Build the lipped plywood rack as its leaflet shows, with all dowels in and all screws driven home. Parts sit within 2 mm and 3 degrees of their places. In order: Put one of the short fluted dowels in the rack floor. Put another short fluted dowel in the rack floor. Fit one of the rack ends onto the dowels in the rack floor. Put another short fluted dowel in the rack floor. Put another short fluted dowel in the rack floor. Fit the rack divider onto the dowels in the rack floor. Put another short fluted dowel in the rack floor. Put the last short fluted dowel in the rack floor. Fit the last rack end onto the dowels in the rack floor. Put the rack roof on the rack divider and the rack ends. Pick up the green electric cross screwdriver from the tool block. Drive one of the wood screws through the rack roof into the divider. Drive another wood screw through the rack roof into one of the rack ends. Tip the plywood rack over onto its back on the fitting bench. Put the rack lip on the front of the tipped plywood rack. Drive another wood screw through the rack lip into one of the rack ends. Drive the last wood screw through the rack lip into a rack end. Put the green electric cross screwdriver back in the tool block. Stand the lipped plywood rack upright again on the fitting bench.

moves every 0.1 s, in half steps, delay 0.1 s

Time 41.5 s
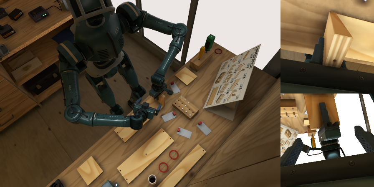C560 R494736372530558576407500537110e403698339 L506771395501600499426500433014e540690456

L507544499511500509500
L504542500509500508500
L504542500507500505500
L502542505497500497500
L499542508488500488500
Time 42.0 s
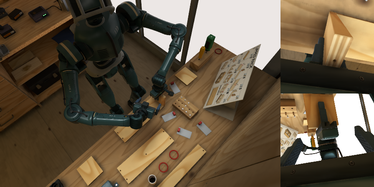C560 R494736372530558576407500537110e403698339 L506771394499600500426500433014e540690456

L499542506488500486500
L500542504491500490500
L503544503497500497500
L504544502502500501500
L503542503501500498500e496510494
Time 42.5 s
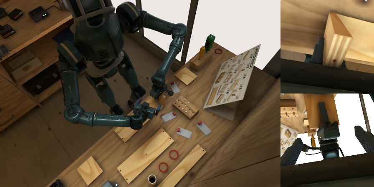C560 R494736372530558576407500537110e403698339 L506771394500600500426500433014e540690456

Le497512497
hold
hold
L504544502506500502500
L506546502509500508500
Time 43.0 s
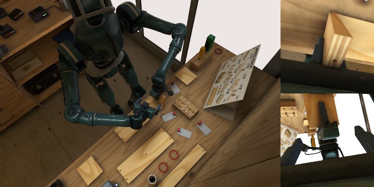C560 R494736372530558576407500537110e403698339 L506771394499600500426500433014e540689456

L506546502509500508500
L506546502508500506500
L502548505499500497500
L501548509489500489500
L499546508488500486500
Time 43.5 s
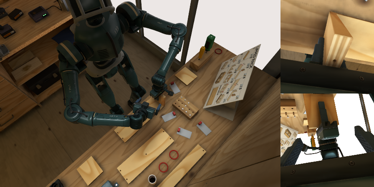C560 R494736372530558576407500537110e403698339 L506771394499600500426499433014e540689456

L501548507489500489500
L505550504502500501500
L506550501511500509500
L506546501509500508500
L506548502508500506500
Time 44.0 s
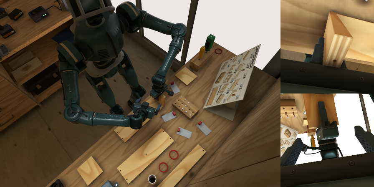C560 R493736373530558576407500537110e403698339 L506771394499600500426499433014e540689455

L502548505499500497500
L501548509489500489500
L501548509488500486500
L501548507489500489500
L505550504503500499500
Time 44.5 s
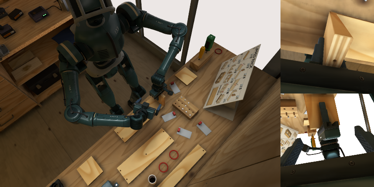C560 R494736372530558576407500537110e403698339 L506771395501600498426499433014e540689456

L506550501511500509500
L506548501509500508500e490524487
L506548502508500506500e493516491
L504550506499500497500
L501548509489500489500
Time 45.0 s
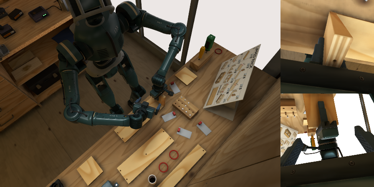C560 R493736372531558576407500537110e403697339 L506771394499600500426500433014e539688455

L501548509488500486500
hold
L502552505496500494500
L505552504503500499500
L502550505501500498500
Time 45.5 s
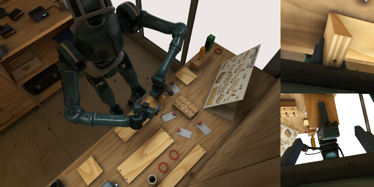C560 R494736372530558576407500537110e403698339 L506771394499600500426499433014e540688455

hold
L502548505
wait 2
L505548504506500502500
L506548502510500507500
L506548502511500509500
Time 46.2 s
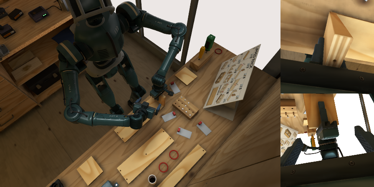C560 R493736372530558576407500537110e403698339 L506771394499600500426500433014e540688455

L505548504508500506500
L503548508499500497500
L500548511489500489500
L500548511488500486500
L501550509491500490500
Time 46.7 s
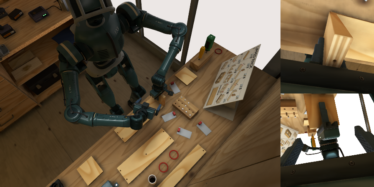C560 R494737372530558576407500537110e403698339 L506771395500600499426499433014e540687455

L505552504502500501500
L508552501511500509500
L507548503509500508500
L507550505508500506500
L503550508499500497500
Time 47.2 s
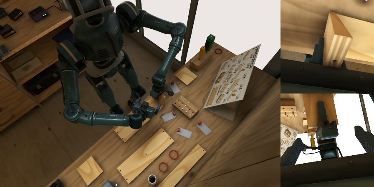C560 R493736373531558576407500537110e403698339 L506771394499600500426499433014e539688455

L500550511489500489500
L500550511488500486500e501508503
hold
L504552506498500495500
L505552504502500501500
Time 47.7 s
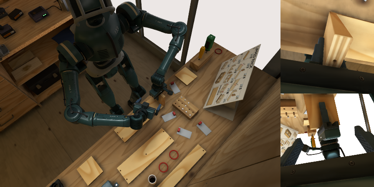C560 R494736372530558576407500537110e403698339 L506771395500600499426499433014e540686455

L504550506501500498500
hold
L503550508499500497500
hold
hold
L502536505
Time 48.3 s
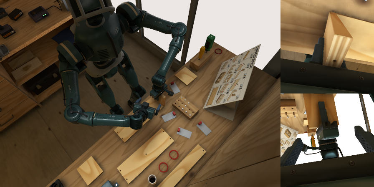C560 R494736372530558576407500537110e403698339 L506771394499600500426499433014e540687455

L500524504
L501512503
L499502502501502498500
L500500500
L500500500501502498519
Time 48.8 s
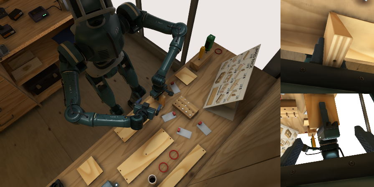C560 R494737372530558576407500537110e403698339 L506771394499600500426500433014e540687455

hold
hold
L500502500500500500500
L500498500
L500482500
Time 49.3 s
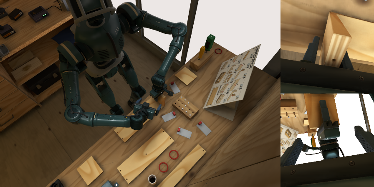C560 R494736372530558576407500537110e403698339 L506771394500600500425500434033e540686455

L500462500
L499442502
L499428502
L500422500
L498426499e501456509
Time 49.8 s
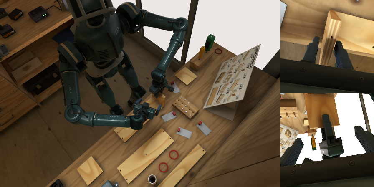C560 R494737372530558576407500537110e403698339 L506757394500600500425500434033e541680457

L500442500
L500460500
L500480500
hold
L500502500
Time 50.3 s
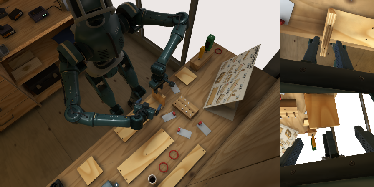C560 R494737372530558576407500537110e403698339 L506745394500600500425500434033e541672458

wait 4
L500502500
hold
hold
hold
L518496499500492500482
L540492498500484500500
L565494495500476500500
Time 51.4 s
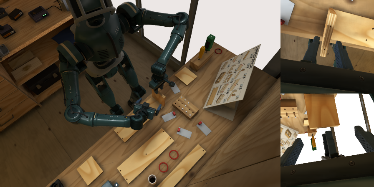C560 R494737372530558576407500537110e403698339 L507745394500600500427500432029e541673459

L582504491498468499500
L591530491498460499500
L593554492500456500500
L581566493500460500500
L562566492498466499500
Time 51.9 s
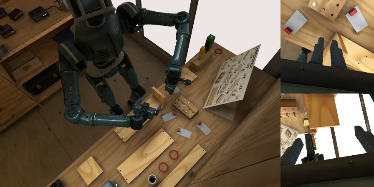C560 R494737372530558576407500537110e403698339 L531752392500600500455500411015e543679463

L542552494498476499500
L528534496500486500500
L513516499498492499500
hold
hold
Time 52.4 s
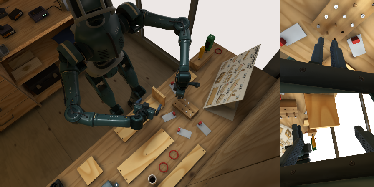C560 R494737372530558576407500537110e403698339 L539762391500600500471499404015e543684463

hold
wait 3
L501498498
hold
hold
hold
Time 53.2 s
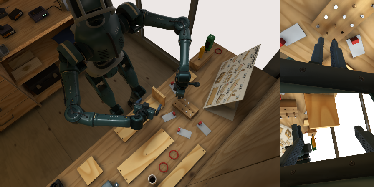C560 R494737372530558576407500537110e403698339 L539762391500600499471499404015e543683462

L499520502502500501500
L499542502e496516490
L499552502e495520487
L499548502
L500540500
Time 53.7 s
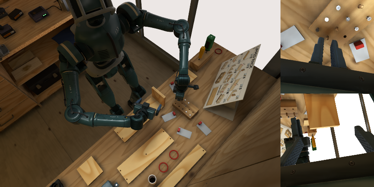C560 R494737372530558576407500537110e403698339 L539770391499600500471500404015e543686461

L500532500
L500518500501500498500
hold
hold
hold
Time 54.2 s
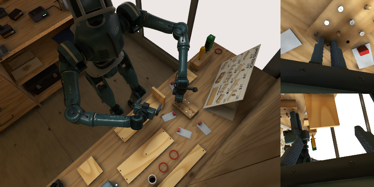C560 R494737372530558576407500537110e403698339 L539776391500600501470501404015e542690459

L501500498500500500484
hold
L500500500
hold
hold
hold
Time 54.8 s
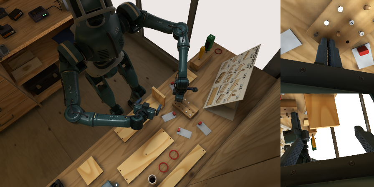C560 R494737372530558576407500537110e403698339 L539776391500600501470501404004e542690459

hold
hold
R493496491493500501500 L500480500
R485492479487500505500 L496462498
R477488466479500508500 L485454483500504500500
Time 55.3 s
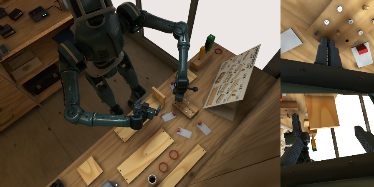C560 R493736370529562573407500537110e402695338 L539772391500600500470501404004e542688460

R469484456471500512500 L474456465500510500500
R460478442461500514500 L452456438499516502500
R452474430455500518500 L436454421500522500500
R445468420449500522500 L421458414500526500500
R439466413444500524500 L411468419500526500500
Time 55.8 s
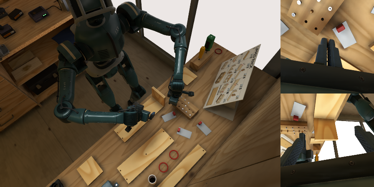C560 R483731355520585549407500537110e397684337 L528761377500600500457500410004e537685450

R444466417448500521500 L400488434500526500500
R451470427453500519500 L390506453498526499500
R458474441463500517500 L383522470498526499500
R468478454470500513500 L382530482500524500500e452512460
R477486466479500508500e494478504 L390534488499522502500e451512462
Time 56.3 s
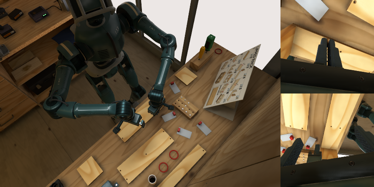C560 R469723336504599509407500538110e392671337 L499761363500600500437500423004e522686433

R487490479487500505500 L404530490499520502500
R493494491492500503500 L430520492500514500500
L452516495500510500500
L477506497
L494502499
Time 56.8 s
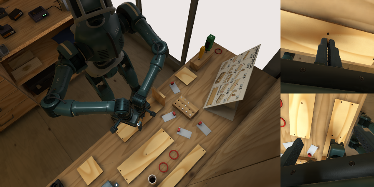C560 R466721332500600500407500538110e391668338 L478767361500600500426500432004e511689425

hold
L500500500
L500504500
L500520500
L502538501
L502540501
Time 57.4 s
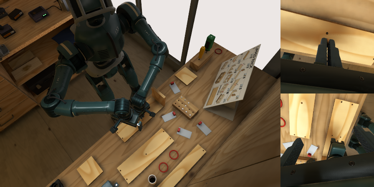C560 R466721332500600500407500538110e391668338 L478769361500600500426500432004e510690425

L501530498498500499500
L501524498
L500518500
L500510500
hold
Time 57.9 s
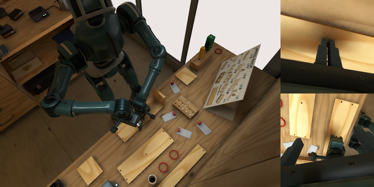C560 R466721332500600500407500538110e391668338 L478777361500600500426500432004e509695424

R501500498 L500504500
hold
hold
L500510500
L500514500
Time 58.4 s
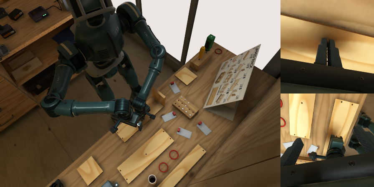C560 R466721332500600500407500538110e391668338 L478777361500600500426500432004e508695424

L500518500
L500520500
hold
hold
R501502498 L500508500500500500514
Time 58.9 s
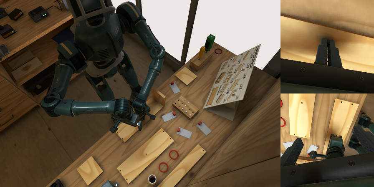C560 R466721332500600500407500538110e391668338 L478778361500600499426500432004e508696424

L500502500500500500512
L500496500
L499490502500500500500
L500478500
L501464498
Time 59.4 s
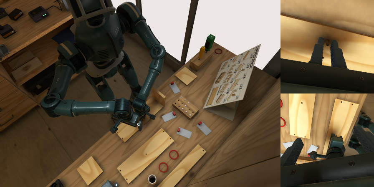C560 R466721332500600500407500538110e391668338 L478778361500600500426500432016e508696424

L500460500
L499466502
L500480500
hold
hold
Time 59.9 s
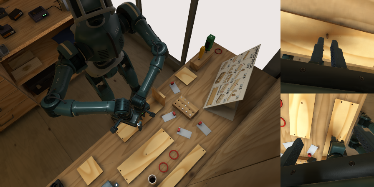C560 R466721332500600500407500538110e391668338 L478770361500600499426500432016e510691425

L520498504500496500500
L545496512500490500500
L575494519500484500500
L596494525500480500500
L612494528502476501500
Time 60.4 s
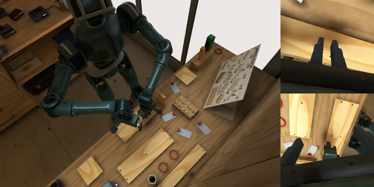C560 R466721332500600500407500538110e391668338 L490769364500600499433500426016e516690428

L617492530502476501500
L619490531500474500500
L619490533500474500500
L620490536500474500500
L614488540500474500500
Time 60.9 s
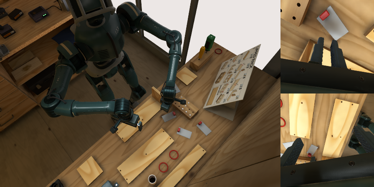C560 R466721332500600500407500538110e391668338 L522766372500600500452500412016e530688442

L597484548500476500500
L576482552500480500500
L553484544500486500500
L532488531500490500500
L513494516e508486512
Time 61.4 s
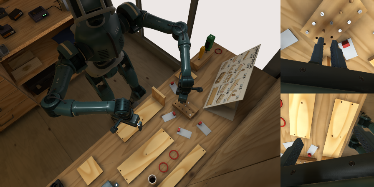C560 R467721332500600500407500538110e391668338 L543762384500600500469500405016e540686455

L504498506e501490503
hold
hold
L500522500
L500542500501500498500
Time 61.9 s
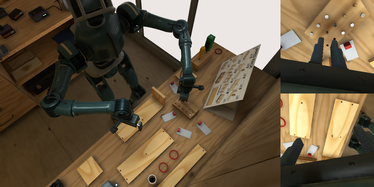C560 R466721332500600500407500538110e391668338 L544763385500600500470500405016e541685457

L502552501
L503548499
L502542501
L500532500
L500518500
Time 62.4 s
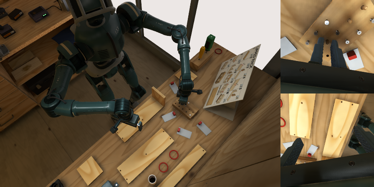C560 R467721332500600500407500538110e391668338 L545775386500600500470500405016e539690455

hold
L500500500
L498500499500500500484
L500500500
hold
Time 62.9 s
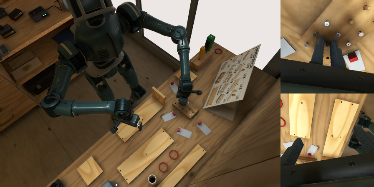C560 R467721332500600500407500538110e391668338 L544776386500600500470500405010e539692454

hold
hold
hold
L500482500
L496464498
L483458493500504500500
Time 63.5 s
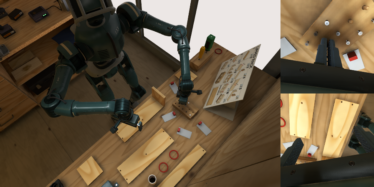C560 R467721332500600500407500538110e391668338 L545774386500600500470500405004e539691455

L464464487502508501500
L435468474502512501500
L410472462500516500500
L397474456500520500500
L395474455500522500500
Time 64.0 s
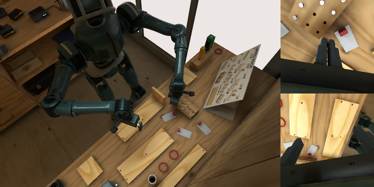C560 R466721332500600500407500538110e391668338 L528764379500600500460500408004e537686451

L394474457500522500500
Re500500500 L392476458499522502500e455484446
L390480462499522502500
L390490468500522500500
L388508483500522500500
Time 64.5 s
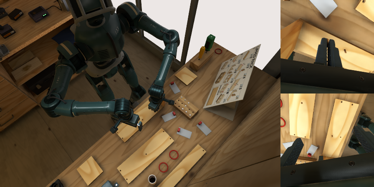C560 R466721332500600500407500538110e391668338 L496758367500600500440500420004e523682434

L390524497500522500500
L402534511500520500500
L419538516499516502500
L444532515499512502500
L463520510500508500500
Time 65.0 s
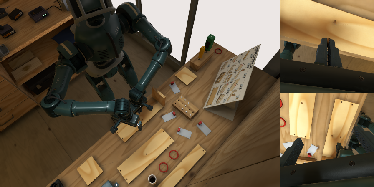C560 R466721332500600500407500538110e391668338 L473765369500600500428500430004e515686428

L481510503500504500500
hold
L500500500
hold
L500502500
L502520501
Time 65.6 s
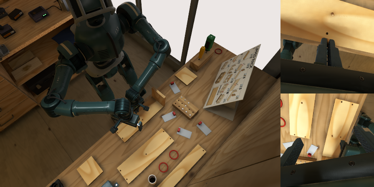C560 R467721332500600500407500538110e391668338 L470767370500600500427500432004e513687426

L502538501
L500540500
L500530500
L501522498
L502518501
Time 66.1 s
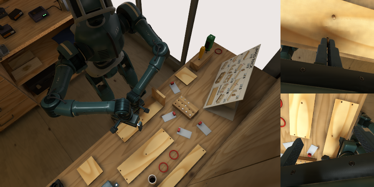C560 R466721332500600500407500538110e391668338 L470775370500600500427500432004e512692426

L502512501501500498500
hold
L502504501
hold
hold
L502510501
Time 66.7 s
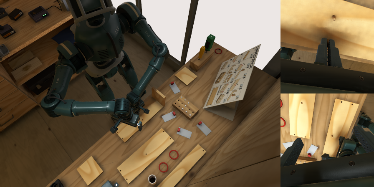C560 R466721332500600500407500538110e391668338 L470777370500600500427500432004e511693426

L502514501
L502518501
L502520501
hold
hold
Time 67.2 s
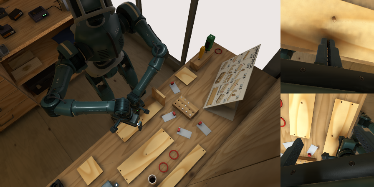C560 R466721332500600500407500538110e391668338 L470778370500600500427500432004e511694426

hold
L502508501500500500515
L502502501500500500512
L500500500
L500492500
L499478502
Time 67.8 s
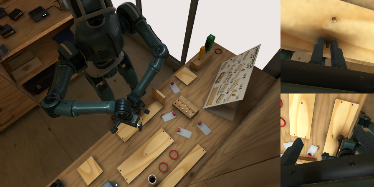C560 R467721332500600500407500538110e391668338 L470778370500600500427500432016e511694426

L500464500
L500458500
L500464500
L500478500
hold
